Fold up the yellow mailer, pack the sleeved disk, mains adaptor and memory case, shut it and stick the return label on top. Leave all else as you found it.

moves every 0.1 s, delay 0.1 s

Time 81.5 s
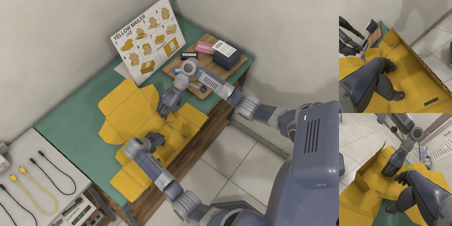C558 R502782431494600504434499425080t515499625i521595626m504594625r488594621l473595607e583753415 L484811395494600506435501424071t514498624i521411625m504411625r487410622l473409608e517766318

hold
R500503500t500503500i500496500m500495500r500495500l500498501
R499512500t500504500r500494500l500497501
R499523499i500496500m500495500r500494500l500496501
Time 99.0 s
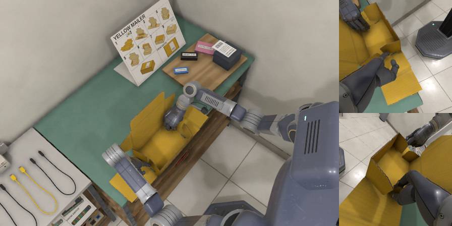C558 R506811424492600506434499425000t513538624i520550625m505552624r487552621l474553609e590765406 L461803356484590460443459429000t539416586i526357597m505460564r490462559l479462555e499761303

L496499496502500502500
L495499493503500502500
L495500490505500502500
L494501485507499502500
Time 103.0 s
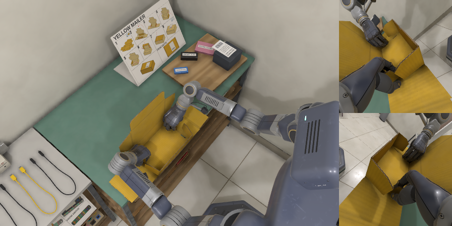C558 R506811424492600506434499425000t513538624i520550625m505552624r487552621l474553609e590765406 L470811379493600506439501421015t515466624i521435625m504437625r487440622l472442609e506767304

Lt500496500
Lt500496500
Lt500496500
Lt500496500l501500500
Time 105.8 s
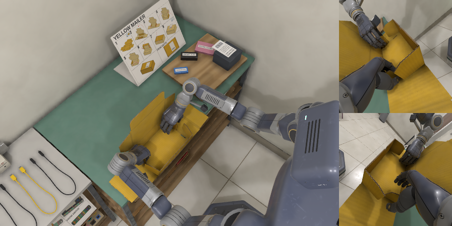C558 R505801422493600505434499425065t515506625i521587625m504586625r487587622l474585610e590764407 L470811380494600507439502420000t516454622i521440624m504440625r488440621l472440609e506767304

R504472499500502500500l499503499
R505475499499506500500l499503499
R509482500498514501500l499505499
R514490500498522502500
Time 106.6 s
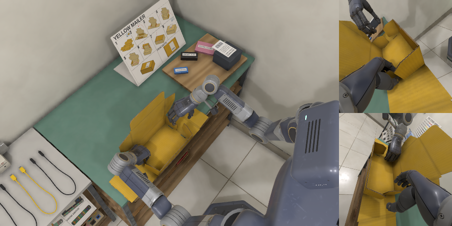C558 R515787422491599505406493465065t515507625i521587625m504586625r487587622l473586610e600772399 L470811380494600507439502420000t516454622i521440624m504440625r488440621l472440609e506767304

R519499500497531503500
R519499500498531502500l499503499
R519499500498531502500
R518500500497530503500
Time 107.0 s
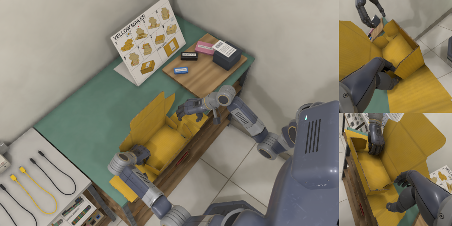C558 R524786422489599506401488512064t515507625i521587625m504586625r487587622l473588610e608780384 L470811380494600507439502420000t516454622i521440624m504440625r488440621l472440609e506767304

R515505500498525502500
R511511500499519501500
R506519499499511501500
R503526499499505500500
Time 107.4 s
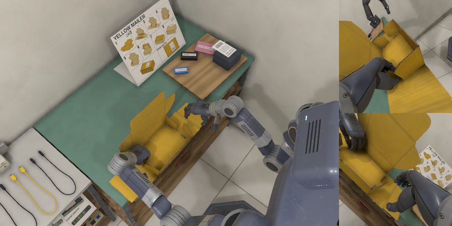C558 R530790422487599507412486546064t515507625i521587625m504586625r487587622l473588610e613782371 L470811380494600507439502420000t516454622i521440624m504440625r488440621l472440609e506767304

R501530500
R500529500500501500500
R500518500
hold
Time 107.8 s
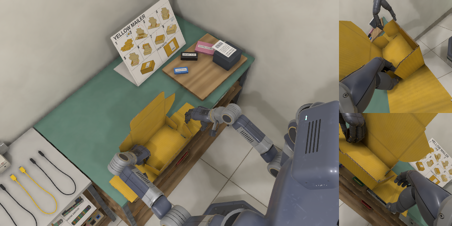C558 R531802422488599506414486549064t515507625i521587625m504586625r487587622l473588610e616783363 L470811380494600507439502420000t516454622i521440624m504440625r488440621l472440609e506767304

hold
R499500500
R498500498t500504500i500495500m500496500r500496500l500499500
R494500490m500495500r500495500l500498500
R489501482t500504500i500495500m500495500r500495500l500499499
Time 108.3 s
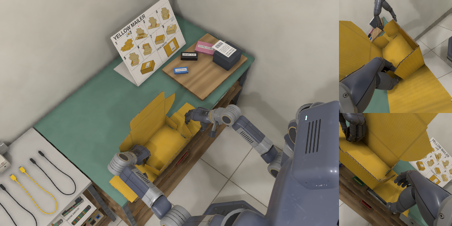C558 R530802421488599507414486549060t515509625i521584625m504584625r487585622l473586610e616783362 L470811380494600507439502420000t516454622i521440624m504440625r488440621l472440609e506767304

R487501479t500504500i500495500m500495500r500495500l499502499
R487500480t500504500i500495500m500495500r500495500l499503498
R487500481t500504500i500495500m500495500r500495500l499503498
R487501482t500504500i500495500m500495500r500495500l499508498
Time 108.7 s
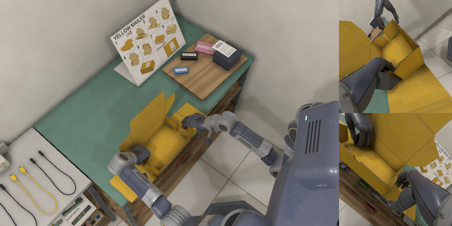C558 R525802413488599507414486549049t515513625i521578625m505577625r487578622l474583611e617783362 L470811380494600507439502420000t516454622i521440624m504440625r488440621l472440609e506767304

R487501483t500504500i500495500m499495500r500495500
R489500486t500504500i500495500m499495500r500495500
R491500489t500505500i500495500m500495500r500495500
R493501491t500504500i501501500m500495500r500495500
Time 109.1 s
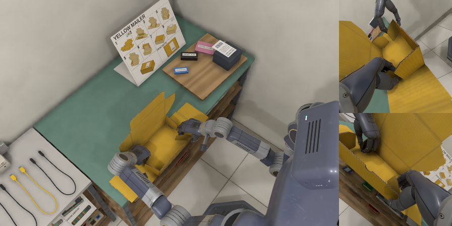C558 R520802406488599507414486549038t515518625i520571625m504571625r487572622l473590609e617783363 L470811380494600507439502420000t516454622i521440624m504440625r488440621l472440609e506767304

R494501493t500505500m500495500r500495500
R495501494t500504500m500495500r500494500
R497501495t500504500m500495500r500494500
R498501496t500505500m500495500r500494500
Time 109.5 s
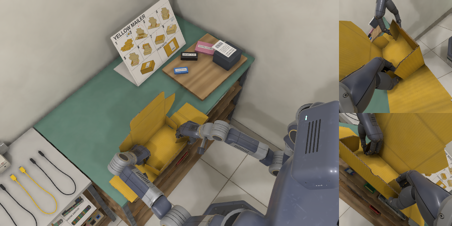C558 R518803403488599507414486549031t515523625i521573625m504565625r487565622l472590609e616783365 L470811380494600507439502420000t516454622i521440624m504440625r488440621l472440609e506767304

R498500496t500505500m500495500r500494500
R498500496t500500499m500495500r500494500
R499500497t500499500m500495500r500494500
R499501497m500495500r500494500
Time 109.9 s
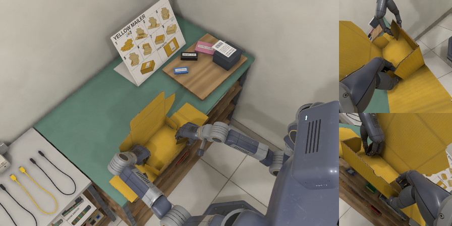C558 R517803402487599507414486549026t515526624i521573625m504559625r487558622l472590609e616783365 L470811380494600507439502420000t516454622i521440624m504440625r488440621l472440609e506767304

R500501497t501508499i499496500m500499499r500504500
R501501497t501515496i499494499m500499498
R501501498
R500500498i500495499m501495498r500500499
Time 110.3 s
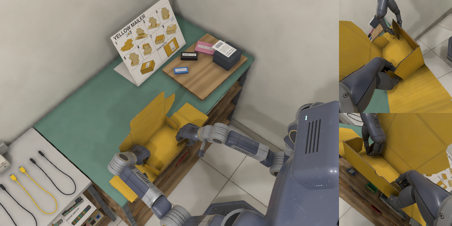C558 R518803401488599507414486549016t515532623i521569625m504557625r488560622l472591609e617783364 L470811380494600507439502420000t516454622i521440624m504440625r488440621l472440609e506767304

Rt501505499m501494498r500499500
Rt501503500
Rt501503500r500499500
Rt501504499i500499500
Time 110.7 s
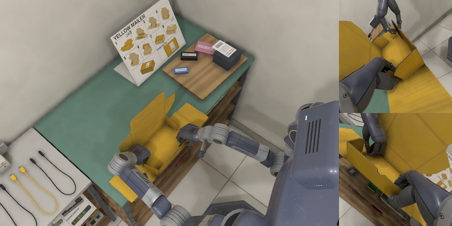C558 R518803400488599507414486548010t515535623i521565624m505554624r488560622l472591609e617783364 L470811380494600507439502420000t516454622i521440624m504440625r488440621l472440609e506767304

Rt501505499r500498500
Ri500499500m500497500
Ri500499500m500497499
Rt501505499i500499500m500496499r500499500
Ri500499500m500495498r500499500
Rt501506499i500499500
Ri500499500r500498500
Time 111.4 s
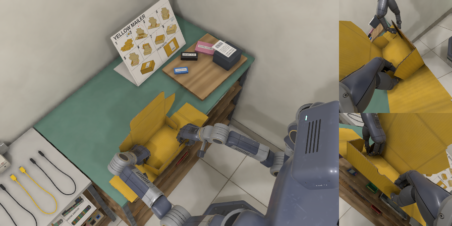C558 R518803400487599507414486548007t515536623i521563624m504553625r488557622l472591609e617783364 L470811380494600507439502420000t516454622i521440624m504440625r488440621l472440609e506767304

Rt501507498i500498500m500495498
Rt501508498m500494498l500499500
Ri500498500r500499500
Rt502509497i500498499m501493497
Rt502510497i500498499m501492497r500499500l500498500
Rt502511496i500497499r500499500
Rt502513495i500496499m500491496
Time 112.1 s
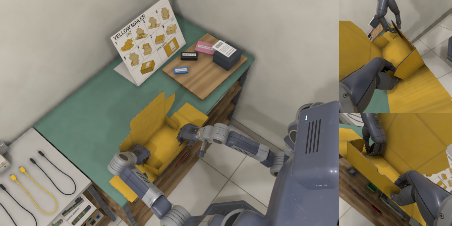C558 R518803400487599507414486548005t515537623i521560623m505553625r488555622l472587609e617783364 L470811380494600507439502420000t516454622i521440624m504440625r488440621l472440609e506767304

Rt502516494i500495499m500490495l500498500
Rt502519493i500494498m500489494
Rt502521491i500493497m501489494l500498500
Rt503522491i500493497m502489494l500498500
Ri500492497m502488494r500499500
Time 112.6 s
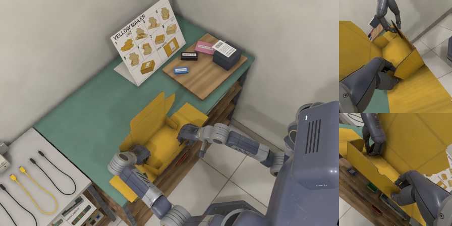C558 R518803400487599507414486548004t515537623i521559623m503552625r488554622l472585609e617783364 L470811380494600507439502420000t516454622i521440624m504440625r488440621l472440609e506767304

Rt502517493i500494498m501491495
R498501500t500506498i500498499m500497498r500500499
R497501501t500499500i500501500m500501500r500502500l500502500
R497500502t500498500i500502500m500502500r500503500l500503500
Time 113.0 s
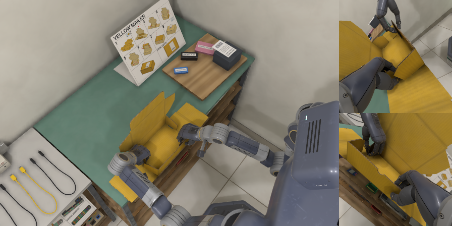C558 R518803400488599507414486548005t515537623i521559623m503553625r488553621l472584609e617783364 L470811380494600507439502420000t516454622i521440624m504440625r488440621l472440609e506767304

R497500502t500497500i500503500m500503500r500504501l501502500
R497500503t500497500i500504500m500504500r500505500l500504500
R497500503t500487500i500516501m500517500r500515500l500510497
R498500504t500476500i500527501m500522500r500520500l500515494
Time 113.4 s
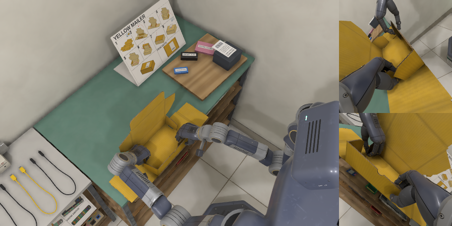C558 R517803401488599507414486548015t516531624i521564624m503557625r488559622l472589609e616783365 L470811380494600507439502420000t516454622i521440624m504440625r488440621l472440609e506767304

R499500504t500477500i500528500m501517500l500509496
R500499504t500490500i500511500m501511500r500512500l500502499
R500499505t499500500i500499500l500497502
R501500506t500503500i500495501l500496502
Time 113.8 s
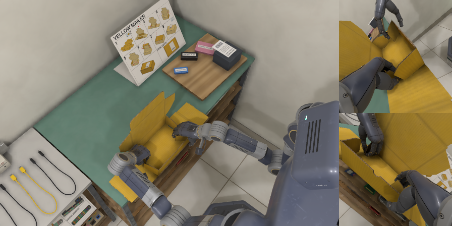C558 R516802403488599507414486548060t515510624i521591625m504579625r488580622l472599605e615783366 L470811380494600507439502420000t516454622i521440624m504440625r488440621l472440609e506767304

R502500507i500496501l500496502
R503500508i500497501l500495502
R503500508l500495502
R504500508i500499500l501494502
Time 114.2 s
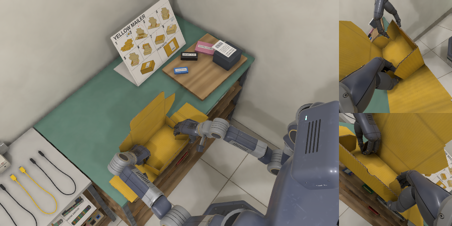C558 R517802406488599507414486549056t515512624i521586626m504581625r488582622l472593608e615783366 L470811380494600507439502420000t516454622i521440624m504440625r488440621l472440609e506767304

R504500509i500501500l500496501
R504499508i500501500l500496500
R504499507l500495500
R505500506i500496500l500496500
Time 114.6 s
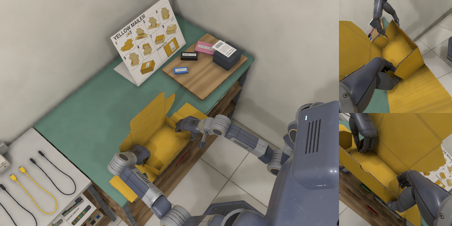C558 R519802410487599507414486549057t516512624i521587626m504581625r488582622l472587609e615783366 L470811380494600507439502420000t516454622i521440624m504440625r488440621l472440609e506767304

R505500505t499500500i500497500
R505500505i500496500
R505501505t500503500i500500499
R505501505t500510500i500497500m500498500
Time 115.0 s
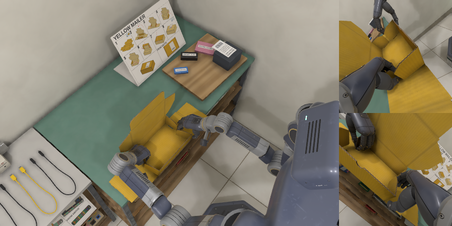C558 R522802412487599507414486549055t515512624i521583626m504581625r488582622l472584609e616783365 L470811380494600507439502420000t516454622i521440624m504440625r488440621l472440609e506767304

R505500504t500500501i500498500m500501500
R505500505t500497500m500501500
R506500506m500501500
R506500506t500498500
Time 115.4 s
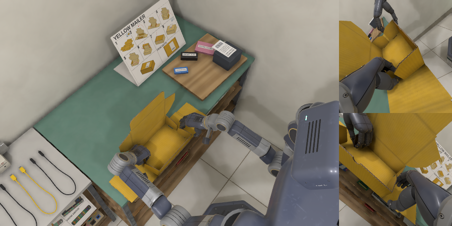C558 R524802415487599507414486548053t515514624i521581625m504581625r488582622l472584609e616783364 L470811380494600507439502420000t516454622i521440624m504440625r488440621l472440609e506767304

R505500506
R503500504
hold
hold
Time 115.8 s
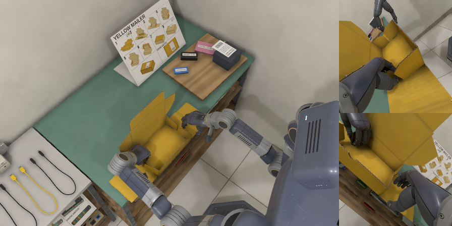C558 R526802417487599507414486548054t515512625i521581625m504581625r488582622l472584609e616783363 L470811380494600507439502420000t516454622i521440624m504440625r488440621l472440609e506767304

hold
R519498489
R538496479500498499500
R542496476500495497500e515493453
R537498478499491495500
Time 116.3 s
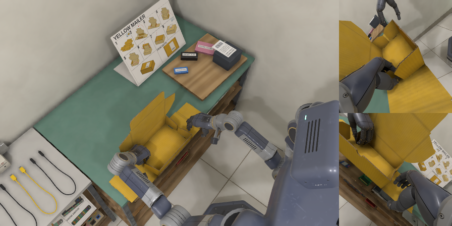C558 R534801412488599506413486548054t515513625i521581625m504581625r488582622l472584609e620782353 L470811380495600507439502420000t516454622i521440624m504440625r488440621l472440609e506767304

R529501481497485492500
R523504483497480489500
R520505484497477488500
R518504485496477488500
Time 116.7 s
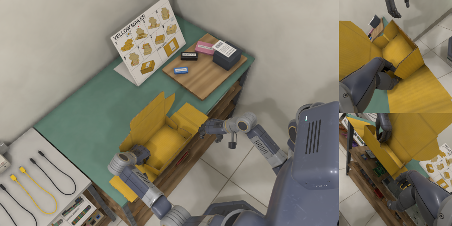C558 R548801403498600503404497529054t515513625i521581625m504581625r488582622l472584609e622780344 L470811380494600507439502420000t516454622i521440624m504440625r488440621l472440609e506767304

R510502490497485492500
R503501497
hold
hold
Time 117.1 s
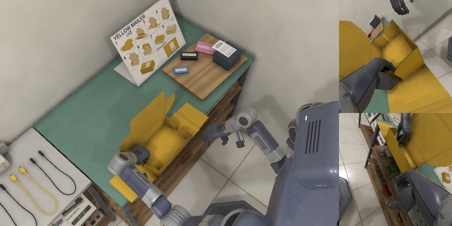C558 R554803399508600500401508507054t515513625i521581625m504581625r488582622l472584609e621781348 L470811380494600507439502420000t516454622i521440624m504440625r488440621l472440609e506767304

hold
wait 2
R498501500
hold
hold
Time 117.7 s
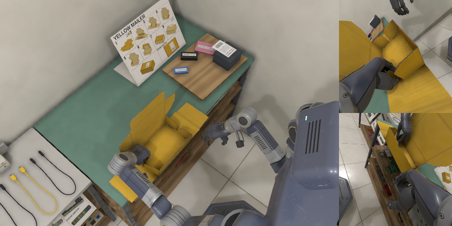C558 R554803399509600499401509507054t515513625i521581625m504581625r488582622l472584609e621781349 L470811380494600507439502420000t516454622i521440624m504440625r488440621l472440609e506767304

hold
Rt513513500i500510500m500493501r499491500l499489501
Rt512515501i500512500m499492501r497490499
Rt512525495i501512499m500489497r498488498l499489501
Rt509527490i502512498m501489496r500489497l500489500
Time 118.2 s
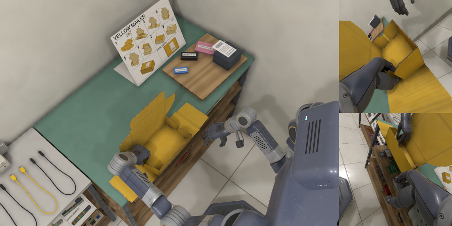C558 R554803399509600499401509507043t526525625i521591626m503574626r486573621l471574610e621781349 L470811380494600507439502420000t516454622i521440624m504440625r488440621l472440609e506767304

Rt507527488i502512497m501489496r501489497l500489499
Rt505525485i502512497m501489495r502489496l502490499
Rt502522483i501512496m500490495r502490496l503491498
Rt501520483i501512496m500490495r502490495l504491497
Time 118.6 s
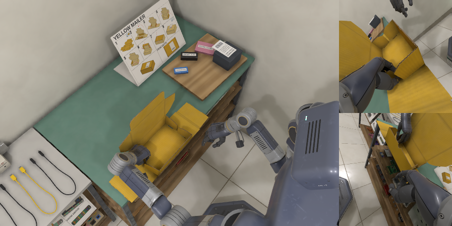C558 R554803399509600499401509507010t535558610i523606622m505560620r487559617l472561609e621781349 L470811380494600507439502420000t516454622i521440624m504440625r488440621l472440609e506767304

Rt500515486i501511495m500491494r501490495l504491497
Rt499512490i501511495m501491494r501491494l503491496
Rt499510492i501511494m501491493r501491494l503492496
Rt499507496i501511493m500492493r501492493l503492495
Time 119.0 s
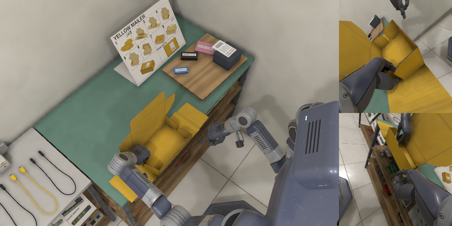C558 R554803399509600499401509507000t535578593i525621616m505548612r489546610l477549605e621781349 L470811380494600507439502420000t516454622i521440624m504440625r488440621l472440609e506767304

R498500500t502503496i501508494m500492493r501492493l503492495
R487500500t504501495i501508494m501493492r501493493l505493495
R477500502t503500497i501508493m500493492r501493492l506493495
R478498506t503500498i500507494m500494492r501493492l506493495
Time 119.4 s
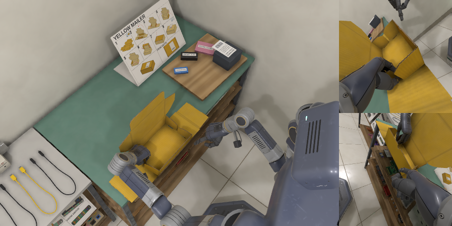C558 R550803399509600499401509507000t538583587i526633608m506537602r490536601l474542601e621781351 L470811380494600507439502420000t516454622i521440624m504440625r488440621l472440609e506767304

R485497508t503499499i500505495m500494492r501494492l507494494
R492498505i500505495m500495492r501495492l507495494
Rt498500500i500503496m500495491r501495492l507495493
R500500498i500503496m500496492r500495491l506495493
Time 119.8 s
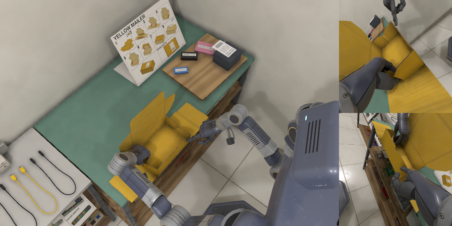C558 R545802402509600499401509507000t541583585i526640602m505530592r491529590l481533594e618783359 L470811380494600507439502420000t516454622i521440624m504440625r488440621l472440609e506767304

R502501497i500503495m500498493r500496491l506497494
R503501497t498500500i501504495m500500495r500497493l505499495
R503501498i501502497m500501496r500499494l505500496
R503501498i500501499m500501496r500500495l505500496
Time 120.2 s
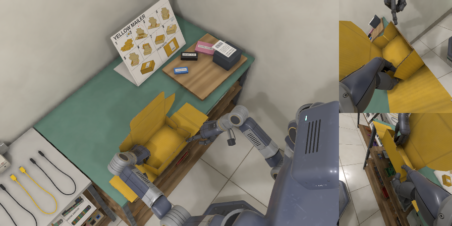C558 R546802401509600499401509507000t538583586i527643596m505528583r492524581l483529587e618782357 L470811380494600507439502420000t516454622i521440624m504440625r488440621l472440609e506767304

R503501497i500500501m500501496r500500496l505500496
R505502495m500501496r500500496l505500496
R510505494m500501497r499500496l505500496
R518510504500502502500m500502497r499501496l505500496
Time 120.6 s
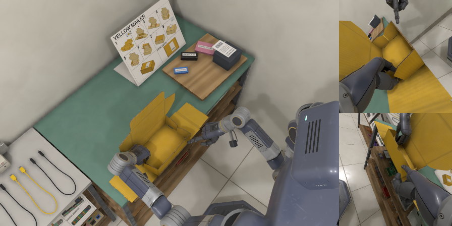C558 R548803399509600499401509507000t537583586i527644596m505529578r492525576l483528584e620782354 L470811380494600507439502420000t516454622i521440624m504440625r488440621l472440609e506767304

R524515515501503503500m500502497r499501496
R527518519501504503500m500502497r499501497l504500496
R528519520500504504500m500502497r499501497
R528518520500504504500m500502497r499501497l504501496
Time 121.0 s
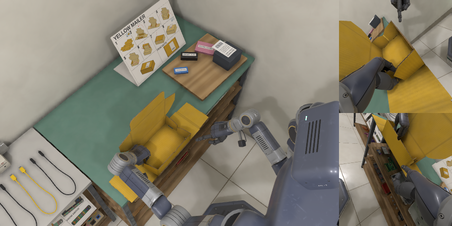C558 R558810405504600500401504512000t537583586i527644597m505532574r492527572l483528581e621780344 L470811380494600507439502420000t516454622i521440624m504440625r488440621l472440609e506767304

R526517519501503503500m500502497r500502497
R516511512501502501500m500502497r500502497l504501496
R505504503500501500500m500502497r500502497
R500500500m500502497r499502497l503500496
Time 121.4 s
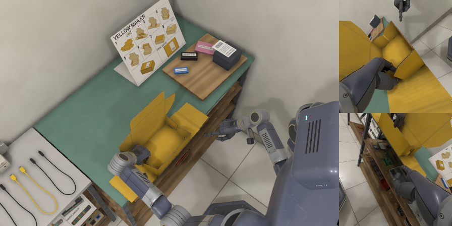C558 R567815411500600500401500516000t537583586i527644597m505534570r492530567l484528578e619779341 L470811380494600507439502420000t516454622i521440624m504440625r488440621l472440609e506767304

Rm500502497r499502497l503500496
R498502501m500502498r499502497
R494513508m500502498r499502497l502501497
R490524516m500503498r499502498l501501497
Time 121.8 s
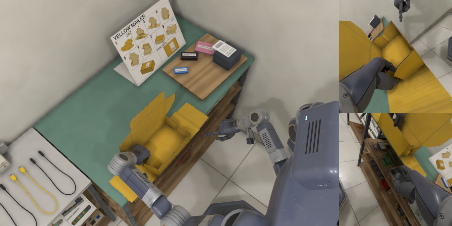C558 R567816412500600500401500516000t537583586i527644597m505537566r491532563l485528574e619779341 L470811380494600507439502420000t516454622i521440624m504440625r488440621l472440609e506767304

R487523519r499502498l501501497
R485516518m500502498r500502498l501501497
R483507516m500501499r500502498l501501497
R483500514r500502498l501501497
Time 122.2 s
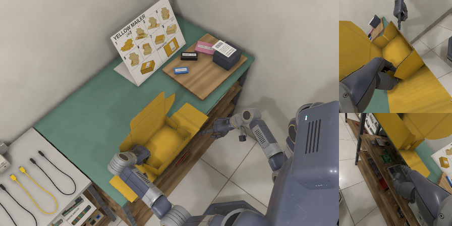C558 R561825420500600500401500516000t537583586i527644597m505540564r491535560l484529570e618781349 L470811380494600507439502420000t516454622i521440624m504440625r488440621l472440609e506767304

R487491511500498500500r499502498l500501497
R492483509500497500500l500501497
R494478507501494501500i499502496l500501497
R495476507501491501500i499503495l500501497
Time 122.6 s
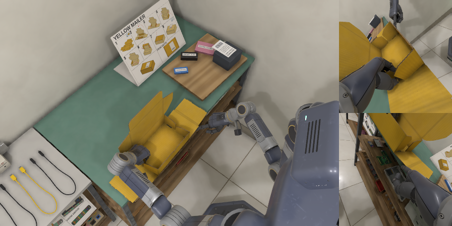C558 R556820425500600500401500512000t537583586i527642598m505540564r490538558l483530567e616783357 L469811380494600507440502420000t516454622i521440624m504440625r488441621l472440609e506767304

R492476507500489500500i499503495l500501497
R489478506499487500500i499504495l500501497
R486480503499487500500i500502499l500501497
R484481500500488500500i501498503l500501497
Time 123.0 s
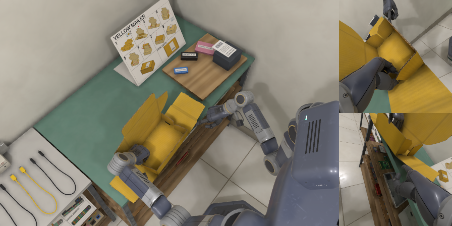C558 R553811428500600500400500495000t537583586i526644595m505540564r490538558l481531563e613783367 L469811380494600507440502420000t516455623i521441623m504441624r488441621l472440609e506767304

R483484497500489500500i502497504l501501497
R483488495500490500500i503499501l501502498
R483491494500492500500i502503496l500502498
R486493494500494500500i501507492r500500501l500502498
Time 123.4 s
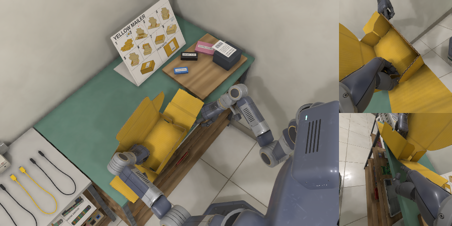C558 R547805427500600500402500479000t537583586i528640601m505540564r490538558l481532560e610782376 L469810380494600507440502420000t516456623i521441623m504442624r488441621l472440609e506766304

R497499499499498500500i498508490l500502498
R509506505499503500500i496507491l500502498
R514509507500506500500i495503495l500502498
R513508506500506501500i496503495l500502498
